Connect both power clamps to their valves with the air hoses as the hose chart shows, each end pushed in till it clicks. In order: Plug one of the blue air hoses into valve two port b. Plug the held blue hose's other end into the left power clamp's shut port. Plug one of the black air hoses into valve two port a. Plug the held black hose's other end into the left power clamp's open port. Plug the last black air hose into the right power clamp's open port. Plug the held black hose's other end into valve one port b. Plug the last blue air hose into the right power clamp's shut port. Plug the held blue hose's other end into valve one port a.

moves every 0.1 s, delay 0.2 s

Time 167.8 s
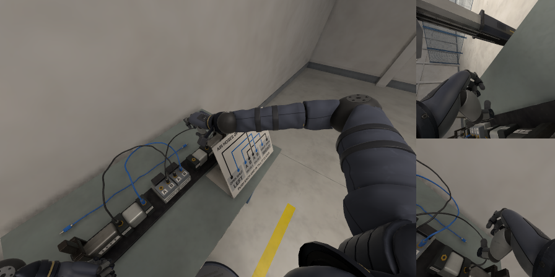C545 R486611376477594526430466563016t517525606i517569608m506544574r490540566l478540559e589550326 L421650260522586546413496549016t517475606i517431608m506456574r490460566l479461560e364550203

R517493504487512500500 L485490480496502499500
R511495502491508500500 L491493486498501499500
hold
L499500499
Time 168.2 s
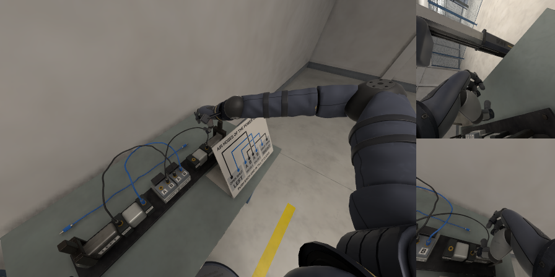C545 R495608378479597508446481582016t517525606i517569608m506544575r490540566l478540559e590543325 L413645249526588539415502552016t517475606i517431608m506456574r490460566l479461560e365538205

hold
hold
B500500502
B501500508
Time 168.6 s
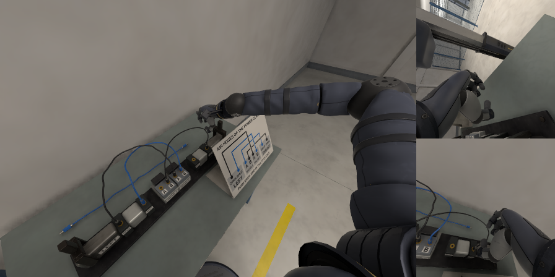C545 R495608378479597507446482582016t517525606i517569608m506544574r490540566l478540559e590543325 L413645249526588539415502552016t517475606i517431608m506456574r490460566l479461560e365537205

R500500500 B503500517
B505500527
R498500501 B507500536
B508500544
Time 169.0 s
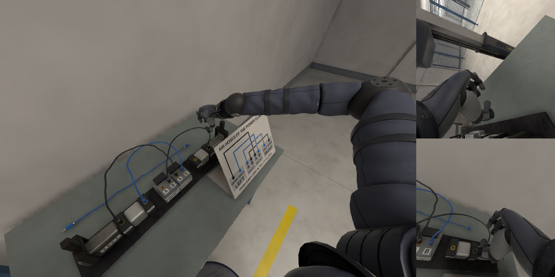C545 R495607378479597508446482582016t517525606i517569608m506544574r490540566l478540559e590543325 L413645249526588539415502552016t517475606i517431608m506456574r490460566l479461560e364537205

R498500500 L499500499 B509500551
B510501558
B511501564
B512501569
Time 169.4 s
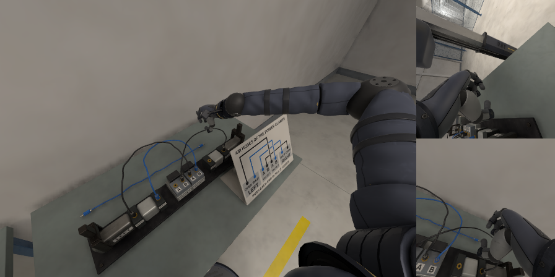C545 R494608378479597507446482582016t517525606i517569608m506544574r490540566l478540559e590543325 L413645249526588539415502552016t517475606i517431608m506456574r490460566l479461560e365537205

R499500500 B513501573
B514501577
R499500500 B515501579
B515501581
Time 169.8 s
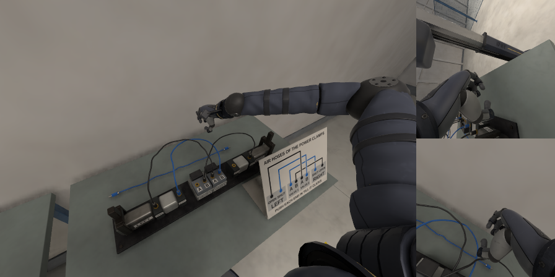C545 R494608378479597507446482582016t517525606i517569608m506544575r490540566l478540559e586543328 L413645249526588539415502552016t517475606i517431608m506456574r490460566l479461560e365537201

B514501582
B514501581
B514501579
B514501576
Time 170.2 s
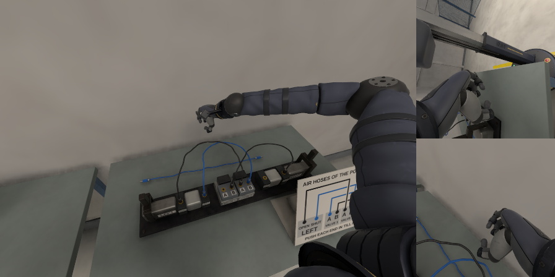C545 R494608378479597507446482582016t517525606i517569608m506544575r490540566l478540559e586543328 L413645249526588539415502552016t517475606i517431608m506456574r490460566l479461560e365537201

B513501572
B512501567
B511501562
R501499499 B510501555
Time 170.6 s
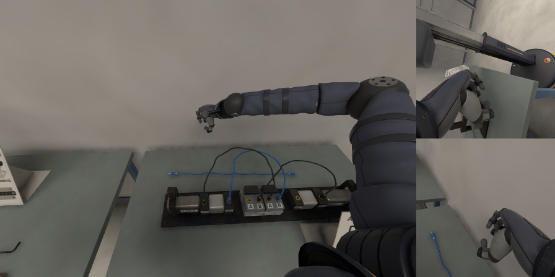C545 R494608378479597507446482582016t517525606i517569608m506544575r490540566l478540559e587543328 L413645249526588539415502552016t517475606i517431608m506456574r490460566l479461560e365537202

B508501548
B507501540
R502500500 L501500500 B506501532
R502500500 B504501524
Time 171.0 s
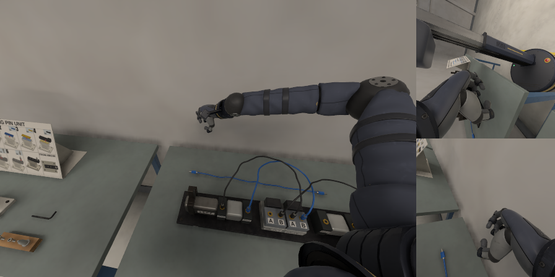C545 R494608378479598507446482582016t517525606i517569608m506544575r490540566l478540559e590543325 L413645249526588539415502552016t517475606i517431608m506456574r490460566l479461560e365537205

B503500515
R502500499500501500500 L501499500
hold
R501500500500500500500
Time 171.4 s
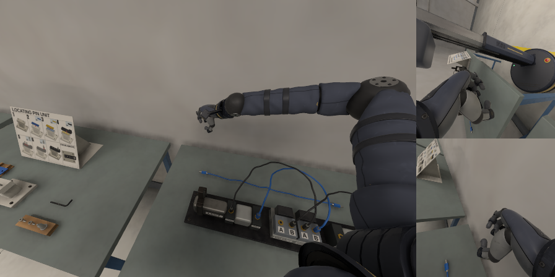C545 R495608378479598508447482583016t517525606i517569608m506544575r490540566l478540559e590543325 L413645249526588539415502552016t517475606i517431608m506456574r490460566l479461560e365537205

L500500500
hold
hold
hold
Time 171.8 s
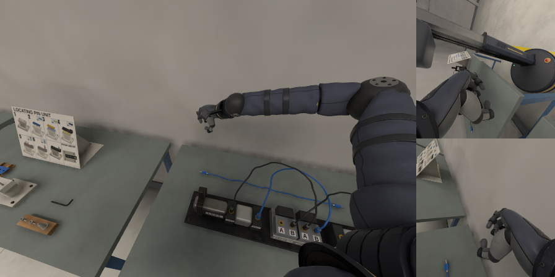C545 R495608378479598508447482583016t517525606i517569608m506544575r490540566l478540559e590543325 L413645249526588539415502552016t517475606i517431608m506456574r490460566l479461560e365537205

hold
hold
R501506498498503499500
R502513496497506499500
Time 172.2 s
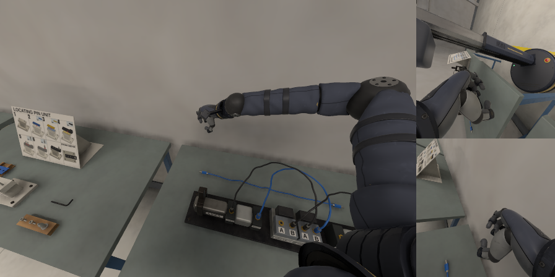C545 R495608378479598508447482583016t517525606i517569608m506544575r490540566l478540559e590543325 L413645249526588539415502552016t517475606i517431608m506456574r490460566l479461560e365537205

R502520495496509498500
R503525493495512498500
R504530492494514498500
R505534491494515498500e488516506
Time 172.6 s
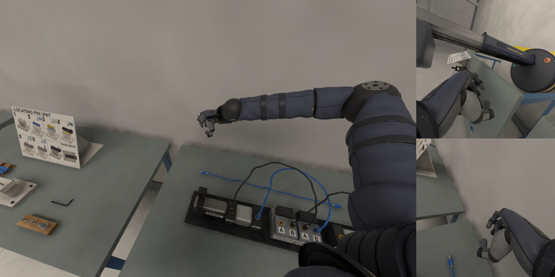C545 R496616376482598504458489590016t517525606i517569608m506544575r490540566l478540559e588547326 L413645249526588539415502552016t517475606i517431608m506456574r490460566l479461560e365537205

R504538490495517498500e486516506
R504541489496517498500
R504544488496518498500
R503545489497518499500
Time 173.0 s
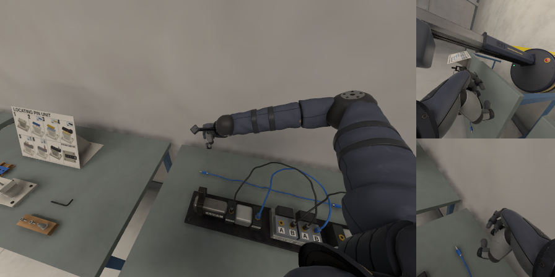C545 R498632371486599500481497598016t517525606i517569608m506544575r490540566l478540559e583555329 L413645249526588539415502552016t517475606i517431608m506456574r490460566l479461560e365537205

R503547489498517499500e482530502
R502547490499516500500e480529501
R501546492500514500500e481530499
R499545493501513500500e480532497
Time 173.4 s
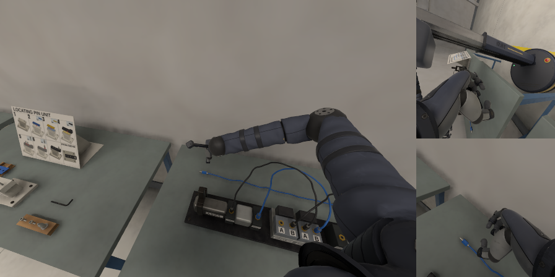C545 R499655366486599500509501600016t517525606i517569608m506544575r490540566l478540559e576568329 L413645249526588539415502552016t517475606i517431608m506456574r490460566l479461560e365537205

R497543496501511500500e479530496
R496539499501508500500e480527495
R497524500
hold
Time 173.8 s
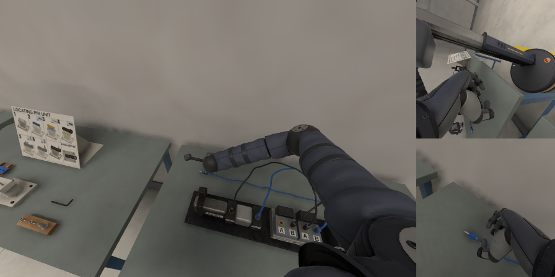C545 R498671365487599503523500597016t517525606i517569608m506544575r490540566l478540559e567581328 L413645249526588539415502552016t517475606i517431608m506456574r490460566l479461560e365537205

hold
hold
hold
hold
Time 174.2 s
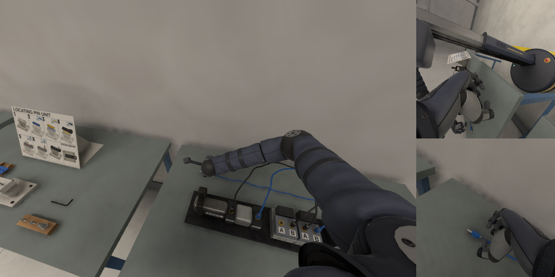C545 R498673365487599503524500597016t517525606i517569608m506544575r490540566l478540559e566583327 L413645249526588539415502552016t517475606i517431608m506456574r490460566l479461560e365537205

R498507503
R496515505500501500500
R495521504
R496522504
R498519503e489510496
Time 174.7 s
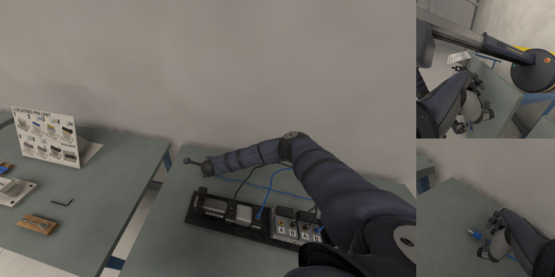C545 R497677366487599503524500597016t517525606i517569608m506544575r490540566l478540559e562586326 L413645249526588539415502552016t517475606i517431608m506456574r490460566l479461560e365537205

R499515501e492506497
R500510500
R500505500
R500502500
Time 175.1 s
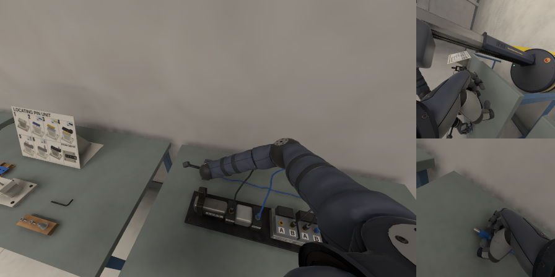C545 R496686367487599503524500597016t517525606i517569608m506544575r490540566l478540559e559590325 L413645249526588539415502552016t517475606i517431608m506456574r490460566l479461560e365537205

hold
hold
Rt500504500i500496500
Rt501505500i501495500
Ri501495500
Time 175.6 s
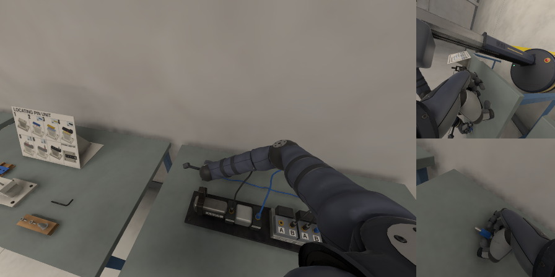C545 R496686367487599504524500597013t517527606i517567608m506544574r490540566l478540559e559590325 L413645249526588539415502552016t517475606i517431608m506456574r490460566l479461560e365537205

Ri500495500
Ri500495500
Rt500502500i501495500
Rt500503500i501495500
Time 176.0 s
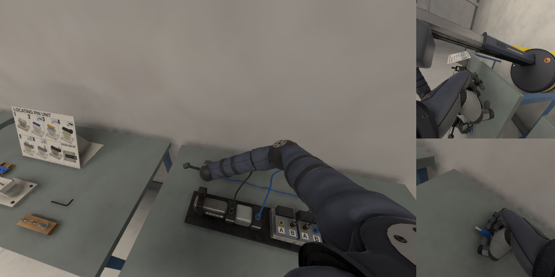C545 R496686367487599504524500597007t518530606i518562608m506544574r490540566l478540559e559590325 L413645249526588539415502552016t517475606i517431608m506456574r490460566l479461560e365537205

Rt499500500i500499500
Rt500502499i500498499m500500498r500501498l501500499
R500500500t500504498i500496497m500500497r500500497l501500497
R500497500t501510496i501491495m500500497
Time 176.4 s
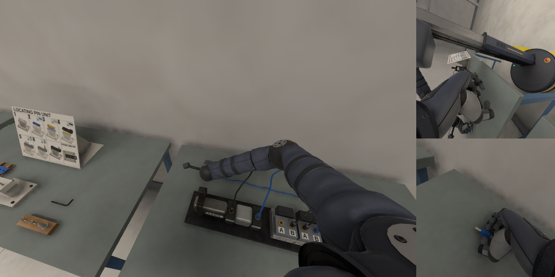C545 R496686367487599504524500597006t518531606i518560608m506544574r490540565l478540559e559590325 L413645249526588539415502552016t517475606i517431608m506456574r490460566l479461560e365537205

R500491500t502514493i503486492m500500497r500500497l500500498
R499482500t502514492m500500497r500500497l500500498
R498473501501500499500t502517491i503486493m500500497l500500498
R493467503503498497500m500500497r500500497l501501498e500480509
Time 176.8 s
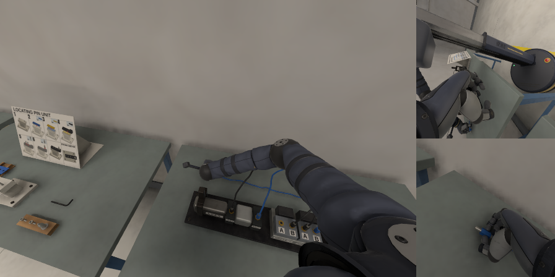C545 R495681367487599504524500597003t518533606i519558606m506544569r491540561l479540555e560588325 L413645249526588539415502552016t517475606i517431608m506456574r490460566l479461560e365537205

R487463505505497496500m500500497l501501498
R482461507506496495500i503485492m500500497r499501497l500501498
R481459508507496495500
R481458507508495494500m500500497l500501498e486479508
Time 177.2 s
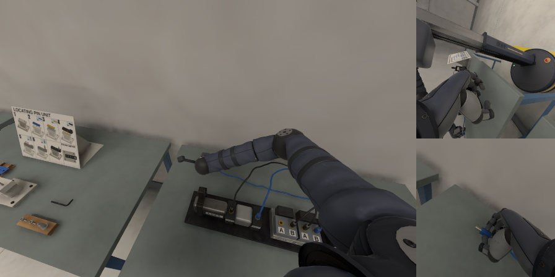C545 R490664370493599511519490598002t518534606i519558607m506544566r490540558l479541553e559580329 L413645249526588539415502552016t517475606i517431608m506456574r490460566l479461560e365537205

R480458507509494494500e483477508
R481458507510494493500m500501498r500501499l500501499e484478506
R482457506510493493500e486478505
R484455506511493493500e489477504
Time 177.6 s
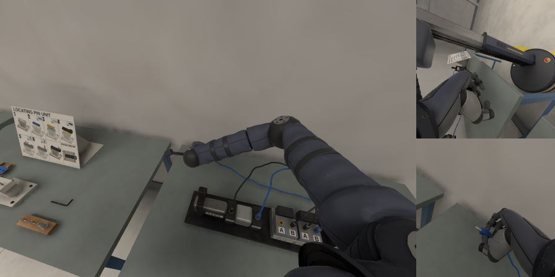C545 R483648373499597523511477597002t518534606i519558607m506544563r490541557l478542551e553571332 L413645249526588539415502552016t517475606i517431608m506456574r490460566l479461560e365537205

R486454506512492493500r500502499e491475504
R488453505512491494500e494471504
R490451504512490494500
R492448504512489493500
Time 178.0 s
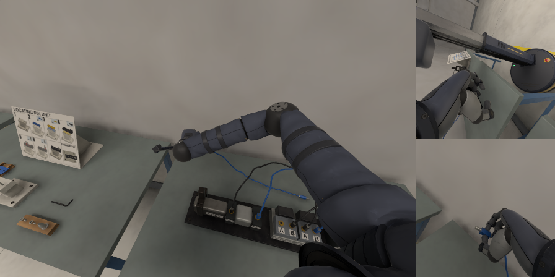C545 R477627376505592540496460592002t518534606i519558607m506545563r490543556l478542551e549559334 L413645249526588539415502552016t517475606i517431608m506456574r490460566l479461560e365537205

R494447503512488493500e506466500
R495447502512487494500e511465499
R496446502512486495500e515466497
R497448502512486495500e518468496
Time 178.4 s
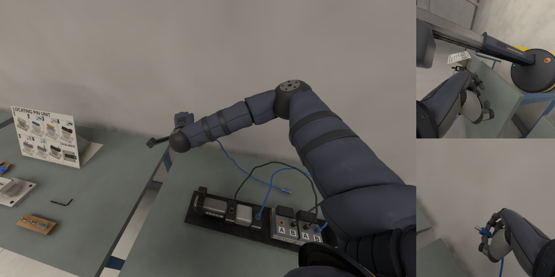C545 R473604378505582557476446580002t518534606i519558607m506545563r490543556l478542551e552545334 L413645249526588539415502552016t517475606i517431608m506456574r490460566l479461560e365537205

R498449501512485495500e520470494
R498451500511484496500e522471492
R498455499510484496500e524475491
R500459497510484495500e525479491
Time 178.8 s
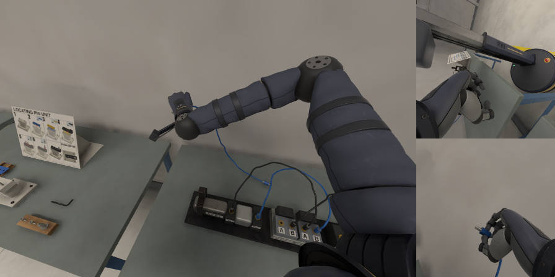C545 R472581379496571571455436562002t518534606i519558607m506545563r490543556l478542551e560532331 L413645249526588539415502552016t517475606i517431608m506456574r490460566l479461560e365537205

R501463496509484495500e526482490
R502467495508484496500e527485489
R502470494508483496500e528488488
R503472494507483496500e528491488
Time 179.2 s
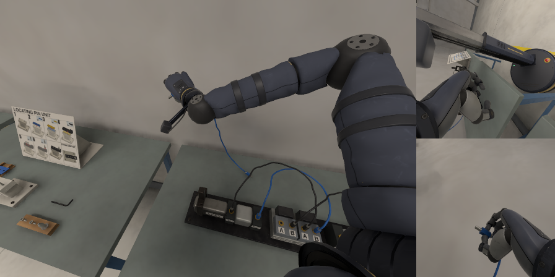C545 R471563378481560578436432536002t518534606i519557607m506545563r490543556l478542551e571524327 L413645249526588539415502552016t517475606i517431608m506456574r490460566l479461560e365537205

R503474493506483496500e527493488
R503474493506483497500e525495488
R503474493506483497500e524497488
R504475492505483497500e522499489
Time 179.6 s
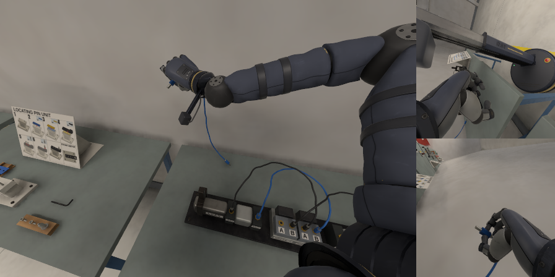C545 R471552375466554577427434515003t518534606i519557607m506545563r490543556l478542551e583520322 L413645249526588539415502552016t517475606i517431608m506456574r490460566l479461560e365537205

R504476491505483497500e520501490
R503477491505483497500
R503479490504483496500
R504480489504483496500
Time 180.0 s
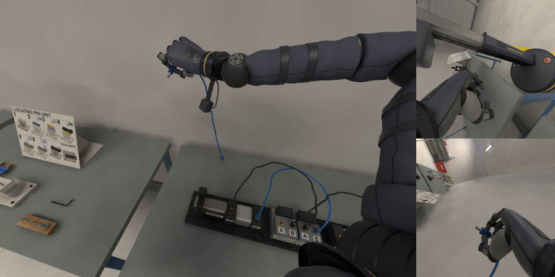C545 R472540370448550569423438487003t518534606i519557607m506545563r490543556l478542551e591520318 L413645249526588539415502552016t517475606i517431608m506456574r490460566l479461560e365537205

R504482487504483496500t502516490i503486493
R504484485504483495500
R504485484504483495500
R503485481504483495500
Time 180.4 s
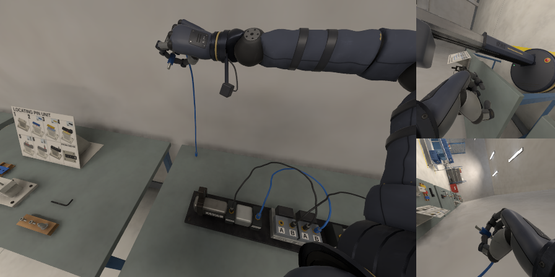C545 R474533365437550559424444467002t519534606i518558607m506545563r490543556l478542551e596522316 L413645249526588539415502552016t517475606i517431608m506456574r490460566l479461560e365537205

R503486478504483494500
R503486476505483494500
R502487474505483494500
R502488472505484494500
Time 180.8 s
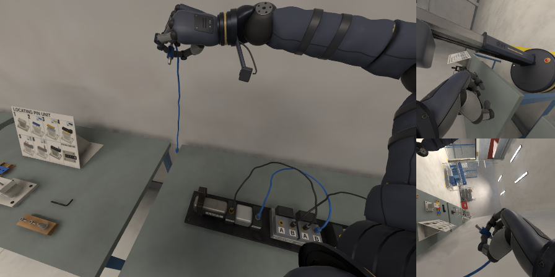C545 R475527355428553545431453445002t520534606i518558607m506545563r490543556l478542551e596522315 L413645249526588539415502552016t517475606i517431608m506456574r490460566l479461560e365537205

R502488471505484494500
R501490470505484493500
R500492469505484494500
R500494468506485494500
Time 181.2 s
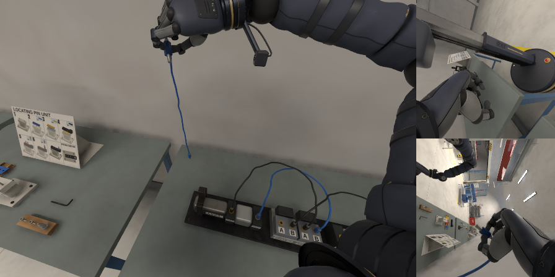C545 R475522342424557531443464426002t520534606i518558607m506545563r490543556l478542551e594519315 L413645249526588539415502552016t517475606i517431608m506456574r490460566l479461560e365537205

R500496468506486495500
R500498468505486495500
R500499468505486495500
R499500469506486496500
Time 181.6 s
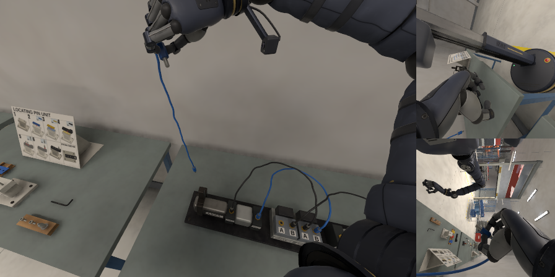C545 R475521326423561518461476411002t520534606i518558607m506545563r490543556l478542551e592516315 L413645249526588539415502552016t517475606i517431608m506456574r490460566l479461560e365537205

R499501469506487496500
R499502469505487496500
R499502469504487497500t499516490
R500503470504488497500
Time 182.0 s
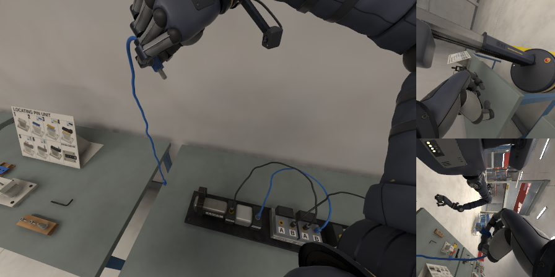C545 R475521313424564510476485404002t520534606i518558607m506545563r490543556l478542551e588513315 L413645249526588539415502552016t517475606i517431608m506456574r490460566l479461560e365537205

R500504471504489497500
R500504472504489498500
R500506474504490498500
R500508476503490498500e493494500
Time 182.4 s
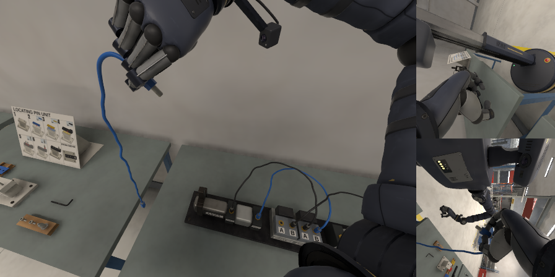C545 R475523299426567500494493400002t518534606i518558608m506545563r490543556l478542551e585511316 L413645249526588539415502552016t517475606i517431608m506456574r490460566l479461560e365537205

R501509478503491498500
R501511480502491498500
R501512482502492498500
R501514483502492499500
